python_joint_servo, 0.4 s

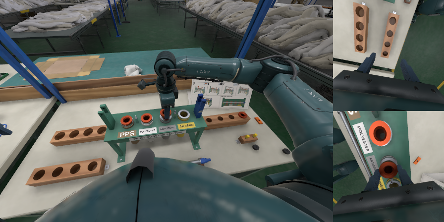R joints 86 27 -86 102 -93 93 -14, 428 -64 252, -1 0 -100, 100 0 -1, 48. L joints 119 95 -103 120 -84 105 -64, 316 430 331, 1 0 -100, -100 0 -1, 70. Torso joints 430. Base. Head -10 48. Camera 107 -13 616, 66 -11 -75, -17 -99 0
right.servo_j([1.502, 0.463, -1.506, 1.788, -1.618, 1.619, -0.247])
right.gripper.move(0.048)
left.servo_j([2.075, 1.657, -1.790, 2.094, -1.467, 1.829, -1.118])
left.gripper.move(0.070)
torso.move(0.430)
base.move(0.000, 0.000, 0.000)
head.move(-0.167, 0.842)

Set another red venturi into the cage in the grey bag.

right.servo_j([1.463, 0.462, -1.532, 1.782, -1.662, 1.582, -0.252])
right.gripper.move(0.042)
left.servo_j([2.074, 1.656, -1.790, 2.093, -1.467, 1.828, -1.118])
